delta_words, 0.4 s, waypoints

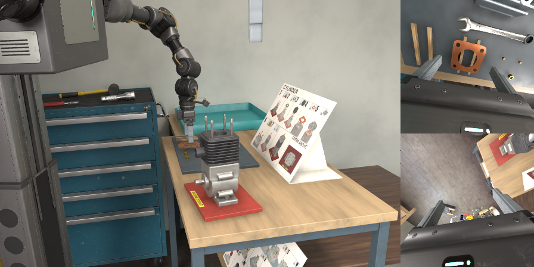R 97 20 680, 0 100 0, 12 0 99, 110. L -66 456 1495, 0 100 0, 17 0 -99, 110. Base. Camera 518, -1 29 96, 100 4 0

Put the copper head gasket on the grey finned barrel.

R right 1 L right 2 down 29 tipaway 1 close 16 B500500500
